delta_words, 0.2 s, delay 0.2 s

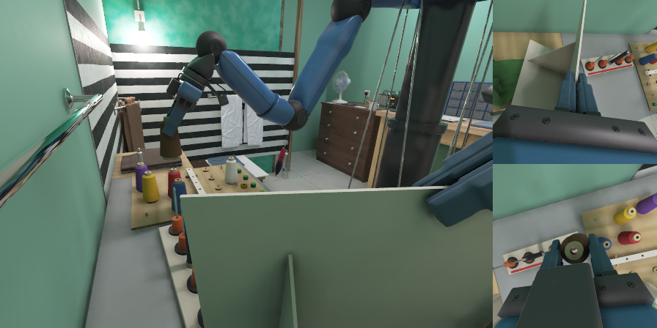R -197 141 623, -50 85 -16, -32 -1 95, 44. L 152 90 168, -72 69 10, -4 -18 98, 7. Base. Camera 443, 1 36 93, 100 -2 0

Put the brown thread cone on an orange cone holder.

R right 44 down 13 near 91 ccw 2 close 10 L up 1 close 7 B500500500
